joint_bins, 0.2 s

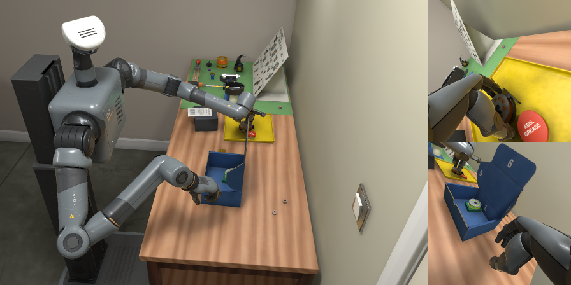R joints 1 46 -13 140 42 -77 20, 463 -179 920, 0 8 -100, 89 45 3, 31, tips 17 23 124, 26 71 125, 6 70 125, -13 40 66. L joints 39 48 -43 74 26 -96 96, 625 432 824, -14 3 -99, -28 -96 1, 76, tips 17 0 124, 28 -92 125, 6 -93 125, -13 -40 67. Torso joints 634. Base. Camera 523 -1127 1893, -3 80 -61, 100 5 3

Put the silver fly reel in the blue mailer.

128 128 128 128 128 128 128 83 128 128 128 128 128 128 128 128 128 128 128 128 128 128 128 128 128 128 128 200 128 127 128 128 129 128 128 129 128 128 128 128 128 128 128 128
